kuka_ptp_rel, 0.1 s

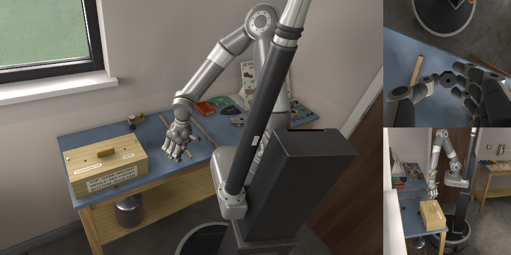R joints -13 25 41 137 -40 32 -60, 278 291 58, -2 3 -100, -68 73 3, 29, tips 0 -26 175, 30 19 177, 0 27 178, -30 21 177. Torso joints 819. Base. Camera -500 416 866, 75 -17 -63, -13 -99 11

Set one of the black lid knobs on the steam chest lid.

PTP_REL {A1 0.16, A2 -0.18, A3 0.26, A4 -0.08, A5 0.29, A6 0.29, A7 -0.33}
GRIP(14.2)
